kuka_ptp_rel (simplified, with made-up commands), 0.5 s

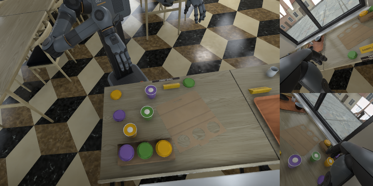R joints 52 57 -39 128 50 -97 66, 551 -124 333, 0 0 -100, 100 0 0, 96, tips 17 -13 122, 29 106 123, 6 107 125, -18 107 121. L joints 4 53 23 134 57 -100 24, 467 387 332, 0 0 -100, -100 0 0, 96, tips 17 13 122, 29 -106 123, 6 -107 125, -18 -107 121. Torso joints 662. Base. Camera 1123 -275 881, -52 18 -83, 48 87 -11

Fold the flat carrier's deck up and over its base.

R: PTP_REL {A1 -0.10, A2 0.02, A3 -0.01, A4 -0.10, A5 -0.05, A6 0.16, A7 -0.09}
L: PTP_REL {A1 0.16, A2 0.09, A3 -0.19, A4 0.06, A5 -0.02, A6 -0.07, A7 0.20}
SET_base({forward 0.0, left 0.0, turn_left 14.22})
